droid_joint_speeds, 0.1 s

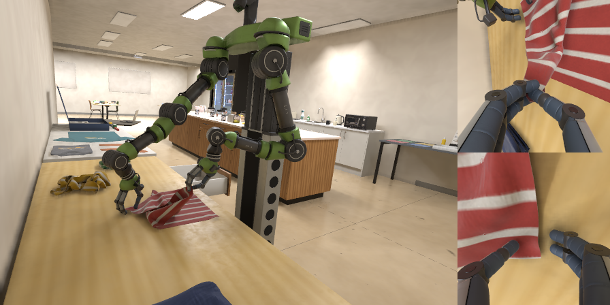R joints -22 45 21 -3 -104 -4, 566 -32 817, 2 1 -100, 89 45 2, 44, tips 0 -30 145, 12 31 146, -12 31 147. L joints -22 -28 132 -1 -99 21, 368 146 944, 69 -1 -72, -72 1 -69, 0, tips 0 0 143, 12 -1 145, -12 -5 148. Torso joints 719. Base. Camera 784 1032 1309, -54 -81 -21, -84 54 7

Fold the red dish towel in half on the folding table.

[0.00, -0.11, 0.23, 0.00, -0.12, 0.00, 0.69, 0.000, 0.015, -0.005, 0.000, -0.014, 0.000, 0.000, -0.019, 0.000, 0.00, 0.00, 0.00, 0.00, 0.00, 0.00, 1.00, 0.000, 0.000, 0.000, 0.000, 0.000, 0.000, 0.000, 0.000, 0.000, 0.000, 0.000, 0.000, 0.00]
